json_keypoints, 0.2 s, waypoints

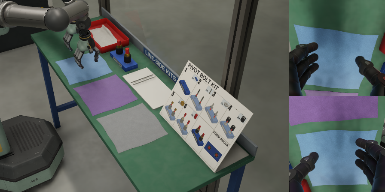R 431 -342 101, 1 0 -100, -100 4 -1, 71, tips 0 -45 145, 23 43 147, 0 44 147, -23 44 147. L 446 -156 102, -1 1 -100, 100 -2 -1, 72, tips 0 46 145, 23 -43 146, 0 -44 146, -23 -44 147. Base. Camera -166 -1887 1224, 40 65 -64, 85 -52 0
{"right": {"points": [430.1, -342.2, 221.4, 476.3, -343.5, 101.6, 385.1, -340.0, 101.1], "thumb": [0.0, -45.3, 145.1], "index": [23.0, 43.4, 146.7], "middle": [0.0, 43.7, 146.9], "ring": [-23.0, 44.0, 146.9]}, "left": {"points": [447.4, -157.0, 221.9, 492.3, -156.9, 101.5, 400.6, -155.4, 102.3], "thumb": [0.0, 45.6, 145.2], "index": [23.0, -43.4, 146.5], "middle": [0.0, -43.9, 146.3], "ring": [-23.0, -43.8, 146.7]}, "base": [0.0, 0.0, 0.000]}

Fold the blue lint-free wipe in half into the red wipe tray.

{"right": {"points": [431.0, -342.2, 197.9, 477.4, -343.7, 78.1, 385.4, -339.6, 77.8], "thumb": [0.0, -45.7, 145.2], "index": [23.0, 43.0, 146.7], "middle": [0.0, 44.3, 146.9], "ring": [-23.0, 44.4, 147.0]}, "left": {"points": [448.1, -155.4, 198.5, 493.0, -155.7, 78.0, 400.8, -153.4, 78.9], "thumb": [0.0, 46.0, 145.2], "index": [23.0, -43.1, 146.5], "middle": [0.0, -44.2, 146.3], "ring": [-23.0, -44.2, 146.7]}, "base": [-0.1, 0.0, 0.000]}
